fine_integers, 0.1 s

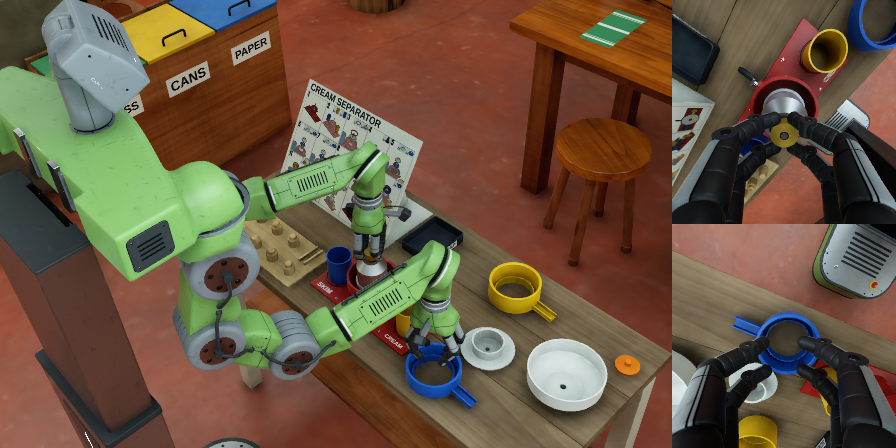R 454 -317 860, 0 0 -100, -39 92 0, 30, tips 19 -23 146, 18 23 147, -18 23 147, -18 -23 146. L 527 -56 915, -1 1 -100, -82 -57 0, 6, tips 19 11 146, 18 -11 146, -18 -10 145, -18 11 146. Base. Camera -311 -1011 2174, 45 58 -68, 74 -66 -7
45379,-31672,86002,-6305,30775,29,3018,1880,-2319,14648,1842,2299,14690,-1842,2262,14673,-1842,-2273,14610,52655,-5567,91520,-27764,14634,120,605,1929,1080,14588,1842,-1126,14611,-1842,-1008,14529,-1842,1092,14563,0,0,0

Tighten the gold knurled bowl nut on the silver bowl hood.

45338,-31657,86031,-6305,30772,18,2972,1880,-2317,14653,1842,2290,14695,-1842,2186,14590,-1842,-2282,14605,52659,-5568,91756,-28577,12974,138,2301,1827,2002,14640,1842,-2038,14663,-1842,-2034,14633,-1842,2006,14615,-12,4,1
